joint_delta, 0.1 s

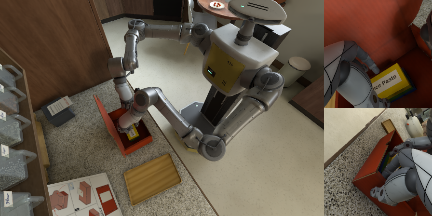R joints 70 62 -60 110 96 -54 -34, 661 -145 950, 28 1 -96, 2 100 2, 0, tips 18 49 133, 17 68 135, 7 48 67, -11 46 60. L joints 70 24 -53 97 38 -97 69, 705 -19 961, 0 0 -100, -100 4 0, 37, tips 13 -14 134, 17 -86 135, 7 -48 69, -11 -46 62. Torso joints 636. Base. Camera 732 325 1647, -29 -44 -85, -84 55 0

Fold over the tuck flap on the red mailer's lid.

Rt500533481i506466483m500500500r500500500 L508500505499507494498501t500500500i499499500m500500507r500501506 B500500500
